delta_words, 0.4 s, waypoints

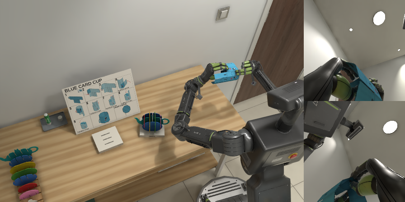R 511 1265 1209, -93 -12 -34, 32 -74 -59, 0, tips 15 43 124, 23 53 125, 7 53 125, -10 43 56, -22 42 51. L 451 1260 1221, 98 -14 14, 15 99 -8, 20, tips 15 -30 124, 24 -64 125, 6 -64 125, -10 -40 66, -21 -39 59. Base. Camera 1643, 3 79 62, 100 -3 0

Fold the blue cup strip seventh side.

Rt503533481i496483492m497482489r500499500l501499501 L right 10 up 2 away 1 close 1t500499501i500503500m499502500r500500500l500500501 B500500500
